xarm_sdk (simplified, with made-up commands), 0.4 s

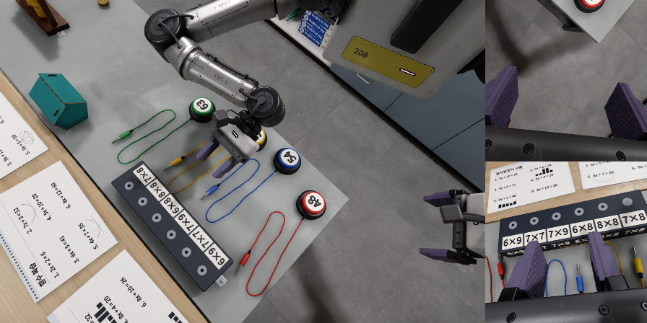R 491 -280 204, 79 -36 -50, -41 -91 0, 46. L 455 170 291, -5 -31 -95, -99 -11 8, 94. Base. Camera 728 -180 775, -43 -6 -90, -40 91 13
right.set_servo_cartesian([490.8, -279.6, 203.7, -180.0, -60.1, -24.2])
right.set_gripper_position(416)
left.set_servo_cartesian([454.6, 170.2, 291.3, 175.0, -17.4, -82.3])
left.set_gripper_position(850)
base.move(0.0, 0.0, 0.0)

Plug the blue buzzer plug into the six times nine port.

right.set_servo_cartesian([482.7, -275.4, 132.9, -180.2, -59.2, -25.0])
right.set_gripper_position(233)
left.set_servo_cartesian([454.6, 170.0, 291.2, 175.0, -17.4, -82.3])
